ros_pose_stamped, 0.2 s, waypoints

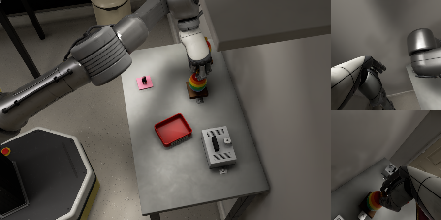R 723 -267 115, 0 -2 -100, -15 -99 2, 15, tips 16 34 134, 27 64 136, 7 65 135, -11 46 60. L 674 5 313, 0 0 -100, -100 0 0, 104, tips 9 10 133, 25 -112 135, 7 -113 135, -11 -113 131. Base. Camera 339 -782 969, 23 45 -87, 88 -47 -1
right_pose: {position: {x: 0.7230, y: -0.2666, z: 0.1146}, orientation: {x: 0.997, y: -0.073, z: 0.000, w: 0.008}}
right_gripper: {position: 0.0146}
right_thumb: {thumb_x: 0.0158, thumb_y: 0.0336, thumb_z: 0.1340}
right_index: {index_x: 0.0266, index_y: 0.0643, index_z: 0.1356}
right_middle: {middle_x: 0.0065, middle_y: 0.0645, middle_z: 0.1345}
right_ring: {ring_x: -0.0108, ring_y: 0.0464, ring_z: 0.0600}
left_pose: {position: {x: 0.6744, y: 0.0050, z: 0.3125}, orientation: {x: 0.707, y: -0.707, z: -0.001, w: 0.000}}
left_gripper: {position: 0.1037}
left_thumb: {thumb_x: 0.0088, thumb_y: 0.0099, thumb_z: 0.1331}
left_index: {index_x: 0.0249, index_y: -0.1124, index_z: 0.1349}
left_middle: {middle_x: 0.0065, middle_y: -0.1126, middle_z: 0.1353}
left_ring: {ring_x: -0.0113, ring_y: -0.1132, ring_z: 0.1313}
base: {forward: 0.0000, left: 0.0000, turn_left: 0.000}

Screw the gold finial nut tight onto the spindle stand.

right_pose: {position: {x: 0.7226, y: -0.2661, z: 0.1147}, orientation: {x: 0.980, y: 0.199, z: 0.001, w: 0.007}}
right_gripper: {position: 0.0161}
right_thumb: {thumb_x: 0.0159, thumb_y: 0.0330, thumb_z: 0.1339}
right_index: {index_x: 0.0266, index_y: 0.0647, index_z: 0.1351}
right_middle: {middle_x: 0.0066, middle_y: 0.0655, middle_z: 0.1346}
right_ring: {ring_x: -0.0108, ring_y: 0.0455, ring_z: 0.0606}
left_pose: {position: {x: 0.6744, y: 0.0049, z: 0.3125}, orientation: {x: 0.707, y: -0.707, z: -0.001, w: 0.000}}
base: {forward: 0.0001, left: 0.0000, turn_left: 0.000}
